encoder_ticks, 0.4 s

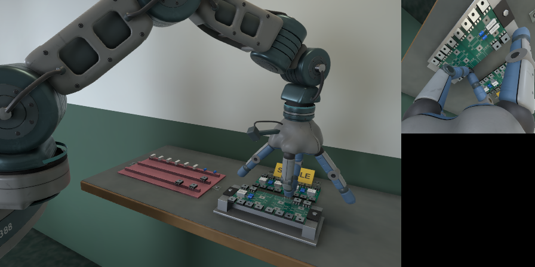R joints 6 -21 44 75 -5 58 -37, 693 129 67, 4 6 -100, 56 83 7, 2, tips 0 -10 158, 115 0 146, 0 11 158, -115 0 146. Torso joints 558. Base. Camera 455 -417 341, 6 96 -27, 100 -6 3
2113,1811,2547,2899,1993,2711,1631,2,0,-10,158,115,0,146,0,11,158,-115,0,146,558,0,0,2048

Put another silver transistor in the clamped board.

2113,1810,2556,2903,1995,2698,1630,0,0,-7,156,116,0,145,0,6,156,-116,0,145,558,0,0,2048
